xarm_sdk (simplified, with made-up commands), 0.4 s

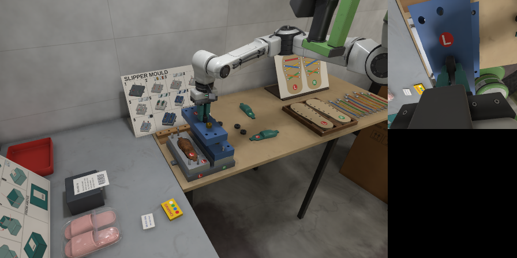R 702 398 178, 0 0 -100, 5 -100 0, 16. Base. Camera -56 762 717, 75 -32 -58, -39 -92 1
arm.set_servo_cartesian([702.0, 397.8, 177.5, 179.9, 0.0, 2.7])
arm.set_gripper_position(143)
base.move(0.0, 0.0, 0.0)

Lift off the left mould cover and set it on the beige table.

arm.set_servo_cartesian([707.2, 300.2, 179.9, 179.9, 0.0, 2.7])
arm.set_gripper_position(70)
